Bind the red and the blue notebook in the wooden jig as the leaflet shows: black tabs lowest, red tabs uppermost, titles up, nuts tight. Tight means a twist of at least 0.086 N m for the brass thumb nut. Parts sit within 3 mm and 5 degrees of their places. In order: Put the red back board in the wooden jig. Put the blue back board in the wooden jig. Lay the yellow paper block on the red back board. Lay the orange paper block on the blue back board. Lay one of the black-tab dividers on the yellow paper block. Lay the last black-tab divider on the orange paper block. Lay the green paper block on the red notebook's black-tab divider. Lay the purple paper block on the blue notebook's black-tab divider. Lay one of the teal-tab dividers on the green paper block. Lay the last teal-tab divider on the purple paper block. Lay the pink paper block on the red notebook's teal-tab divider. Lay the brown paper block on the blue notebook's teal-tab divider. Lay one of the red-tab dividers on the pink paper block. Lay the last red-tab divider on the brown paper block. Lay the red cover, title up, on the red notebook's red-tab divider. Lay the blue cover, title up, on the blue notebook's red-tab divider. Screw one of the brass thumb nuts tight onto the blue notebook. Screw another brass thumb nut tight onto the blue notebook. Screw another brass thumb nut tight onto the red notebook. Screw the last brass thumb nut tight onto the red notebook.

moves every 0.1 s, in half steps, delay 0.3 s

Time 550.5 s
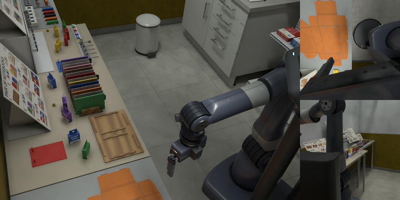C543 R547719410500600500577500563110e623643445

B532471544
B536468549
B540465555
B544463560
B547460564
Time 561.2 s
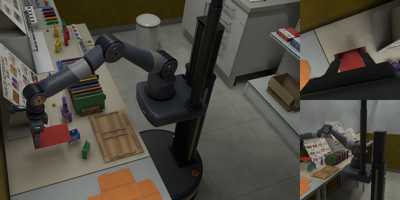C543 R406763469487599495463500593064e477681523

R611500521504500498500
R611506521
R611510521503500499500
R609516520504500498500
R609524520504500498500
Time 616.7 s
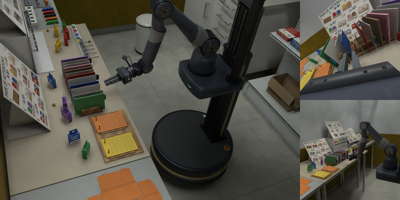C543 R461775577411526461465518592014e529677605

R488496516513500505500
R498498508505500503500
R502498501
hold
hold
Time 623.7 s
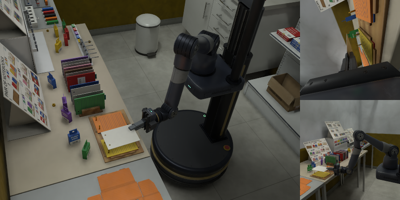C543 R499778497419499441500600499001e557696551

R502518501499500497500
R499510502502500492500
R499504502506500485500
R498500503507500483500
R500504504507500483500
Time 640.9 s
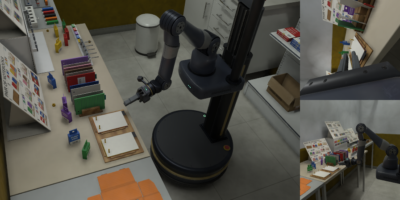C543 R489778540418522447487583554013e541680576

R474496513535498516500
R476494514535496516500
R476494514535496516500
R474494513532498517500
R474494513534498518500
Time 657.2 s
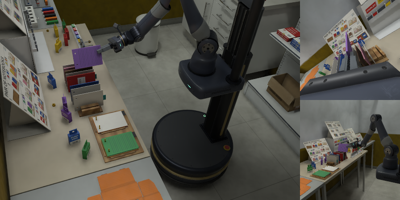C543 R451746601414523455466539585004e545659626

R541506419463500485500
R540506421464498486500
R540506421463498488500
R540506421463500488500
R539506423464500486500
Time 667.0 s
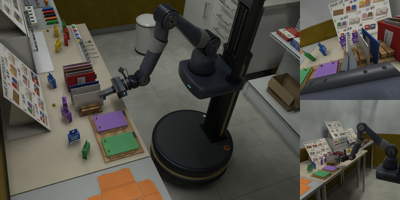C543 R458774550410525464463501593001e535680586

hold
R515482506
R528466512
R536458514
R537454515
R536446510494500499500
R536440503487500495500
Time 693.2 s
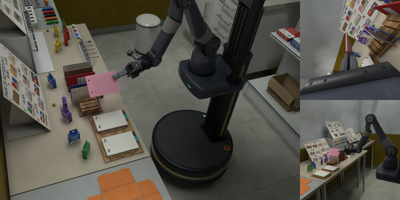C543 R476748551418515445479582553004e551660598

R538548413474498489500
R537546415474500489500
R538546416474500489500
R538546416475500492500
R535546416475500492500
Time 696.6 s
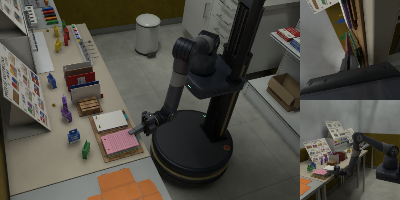C543 R499785497420508440508600503004e556698551

hold
hold
hold
R501498503500500500510
hold
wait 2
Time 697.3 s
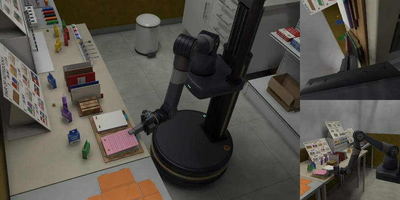C543 R499784497421512440511599504004e556696552

R510498506
R525498513
R537494515502500501500
R541488517503500502500
R533476519510500506500
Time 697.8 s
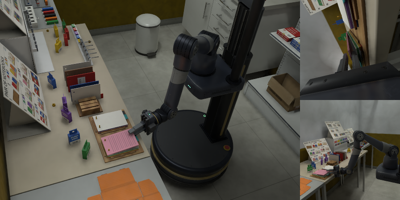C543 R499784497421512440511599504014e557696551

R521462519522498510500
R498462534530498513500
R476474556531498514500
R460486576532498517500
R452496585532498517500
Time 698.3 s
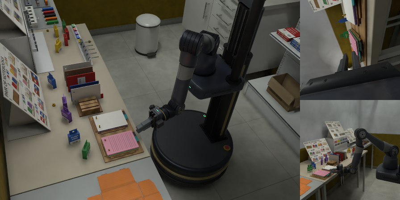C543 R508780501420514441507599514014e562689552

R447498590533498515500
R448498592533498515500
R449498591530498516500
R448498592532498517500
R449496591533498515500
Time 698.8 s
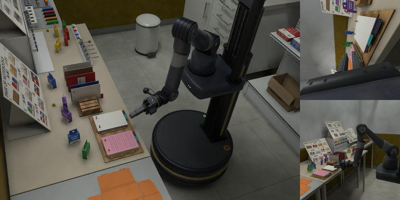C543 R496776523419520445491589545014e550680567

R449496591533498515500
R448498592533498515500
R449498591530498516500
R447498590532500517500
R447498590533500515500
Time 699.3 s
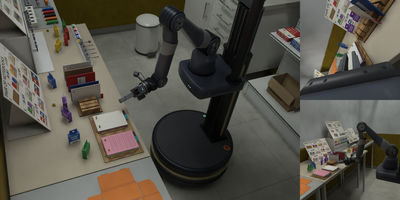C543 R481776547417524450478568570014e537678585

R450496589533498515500
R449496591530498516500
R448496588530498516500
R447496590533498515500
R450496589533498515500
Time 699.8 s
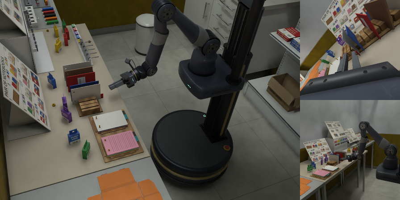C543 R468776569414526456469543585014e531677600

R453498584531498514500
R458496575527500514500
R470498554518500508500
R482498534510500506500
R494498515505500503500
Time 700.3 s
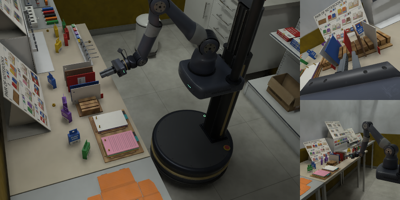C543 R454775593411526461463511592014e526678617

hold
hold
hold
hold
hold
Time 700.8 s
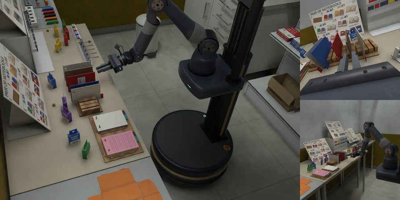C543 R449775601410525464463500593014e525679623

hold
R501500498
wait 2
R503498499
hold
R500498500
R489498496
R477498491
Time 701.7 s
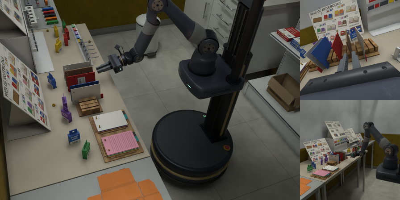C543 R449775601410525464463500593014e525679622

R468498488
R464498486
R468498488
R475498492
R488498497
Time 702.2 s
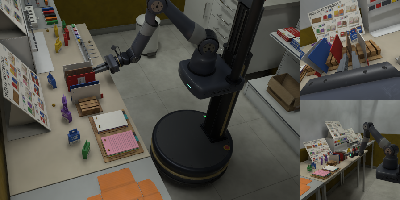C543 R443775598410525464463500593014e524680621

hold
hold
R502498501500500500486
hold
hold
hold
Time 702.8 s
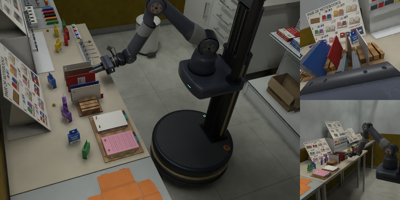C543 R439775597410525464463500593014e523681620

hold
hold
R513482505
R527468509
R536460514
R536454514
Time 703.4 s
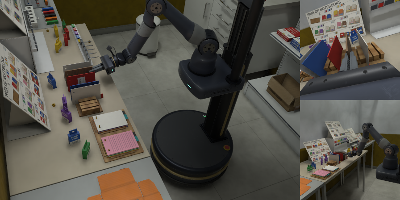C543 R439774597410525464463500593004e523681620

R528438512
R521422508
R516408505
R513404501497500501500
R519428483486500496500
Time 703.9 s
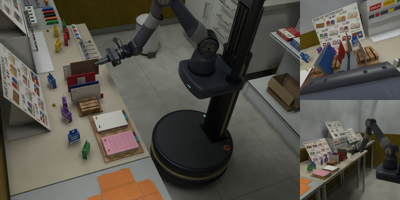C543 R447761600410525464463500593004e532670622

R527458462476500490500
R531484448468500488500
R531500444466500487500
R530504441466500487500
R531504444466500487500
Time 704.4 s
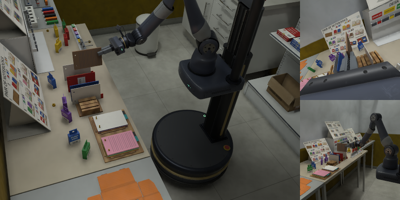C543 R453743595411525461463513592004e549657621

R533506445465498489500
R533506445465498489500
R530504446466500487500
R530504446466500487500
R531504444466500487500
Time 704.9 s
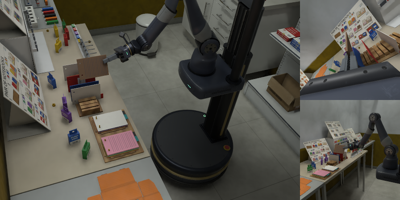C543 R461745579415522453467547582004e550657615

R531504444466500487500
R532504447466498487500
R533506445466498487500
R531512444466500487500
R528518445465500489500
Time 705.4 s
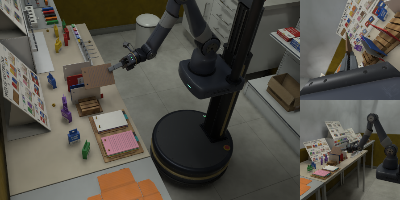C543 R469746564417517447475574563004e550658607

R527530446465500489500
R527544446466500487500
R526562444466498487500
R526576444464498486500
R524580447466500487500
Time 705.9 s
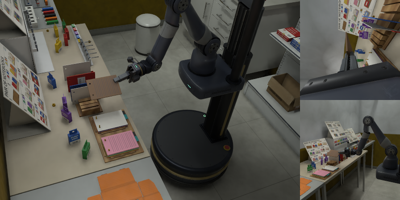C543 R477752549419509442486592535004e546664596

R522574450469500489500
R518558462476500490500
R514540473483500493500
R510520487490500497500
hold
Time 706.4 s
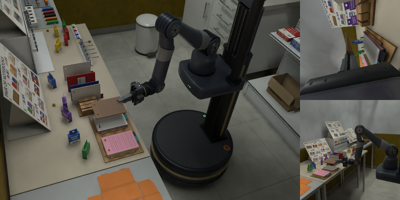C543 R484773533420501440498600504004e536688573

hold
R501498503
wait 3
R499498502
hold
R501498503
hold
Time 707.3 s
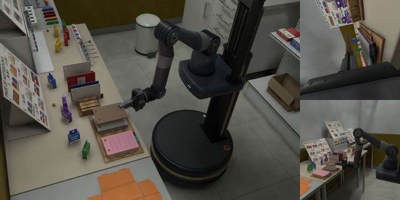C543 R485776531420500440500600500004e536692570

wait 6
R501516503
R501534503
R502536501
R502528501501500498500
R501516503504500493500
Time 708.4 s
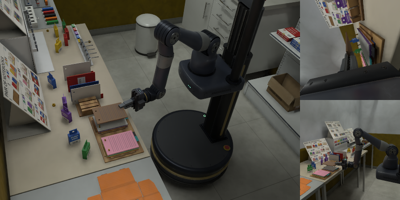C543 R485779532420500440500600500004e535696569

R499508502505500487500
R499500502504500486500
R501498503505500487500
R501496503
hold
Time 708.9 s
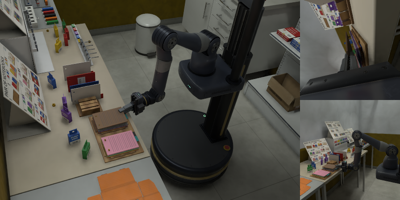C543 R484785531420507440507600503004e535695570

hold
hold
hold
R502498501498500499510
hold
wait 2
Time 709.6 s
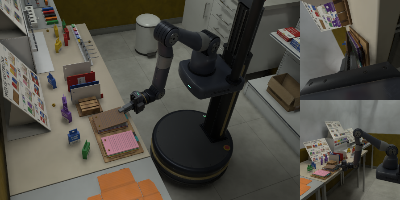C543 R484784531420512441511599505004e536693570

R510498506
R525498513
R536496517502500501500
R541490517505498503500
R535478516512498507500
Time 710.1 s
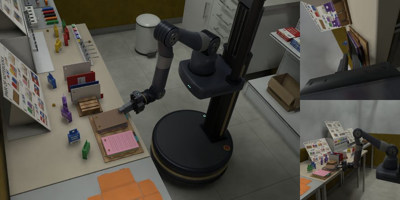C543 R486784532420512441512599504014e536693570

R521464515522498510500
R506464517527498514500
R492474521530498516500
R481486524533498515500
R475492527533498515500
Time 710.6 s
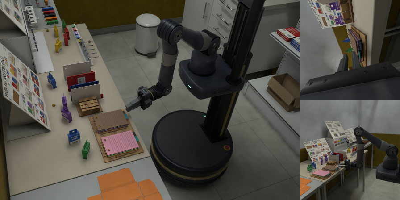C543 R494779536421514441505598516014e541685572

R474496529533498515500
R474498529532498517500
R474498529532498517500
R473498530533498515500
R473496530531498514500
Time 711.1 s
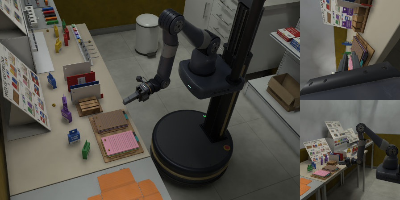C543 R488776542419520445491589545014e539680579

R472496528533498515500
R472498528533498515500
R474498529532498517500
R473496530532498517500
R473496530533498515500
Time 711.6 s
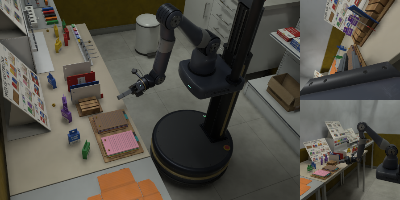C543 R480776550417524450478568570014e537678585

R473496530533498515500
R474496529532498517500
R474496529532498517500
R473498530533500515500
R473496530533500515500
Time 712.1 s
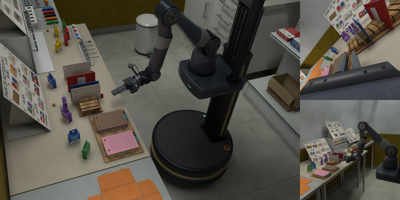C543 R472775557414526456468540586014e535677590

R476496525529498515500
R478496522525498513500
R484498519520498509500
R490498513513500505500
hold
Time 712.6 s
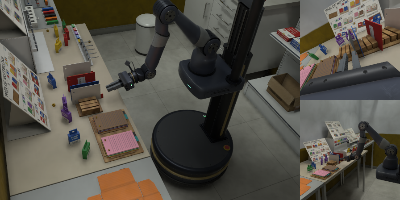C543 R466775564411525462463511592014e533677594

hold
hold
R502498501
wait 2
R490498494
R477498488497500501500
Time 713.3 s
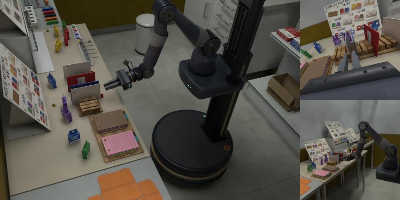C543 R463775566410525464463500593014e532677595

R469500486
R466498487
R469498489
R476498493
R488498497
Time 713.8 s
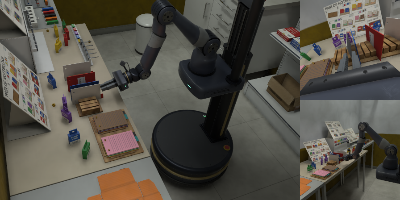C543 R458775563410525464463501593014e531678594

R496498500
hold
R502498501500500500486
hold
hold
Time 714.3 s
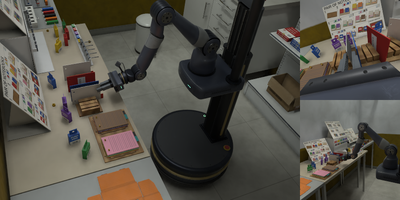C543 R453775562410525464463501593014e530680594

hold
hold
hold
R515484506
R528468512
R535458516
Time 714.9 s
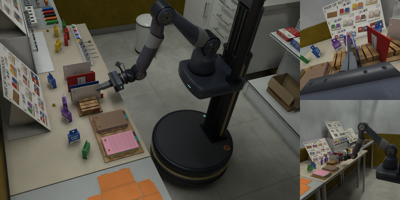C543 R453774562410525464463501593001e530680594

R536456514
R536446510497500498500
R535440504490500497500
R529458490479500492500
R523480477469500489500
